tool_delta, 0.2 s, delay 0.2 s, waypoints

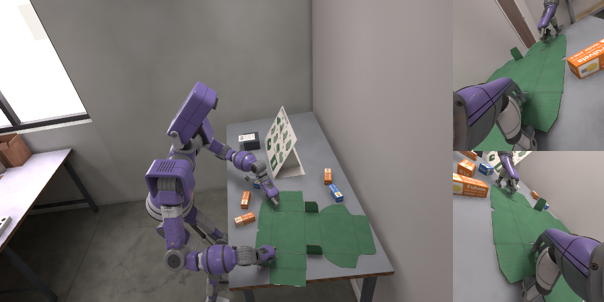R -24 1220 801, 6 100 5, 77 -8 64, 33, tips 11 13 108, 16 77 107, 6 43 74, -10 40 66. L 41 1221 1154, 4 100 -7, -49 8 87, 33, tips 11 -13 108, 16 -78 108, 6 -44 74, -10 -40 66. Base. Camera 1226, -10 58 81, 98 17 0

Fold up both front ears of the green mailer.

R508509461499500501494t508506497i500500500m500500499r500500500 L510479461501500500483t508494497i500500500m500500500r500500500 B500500500
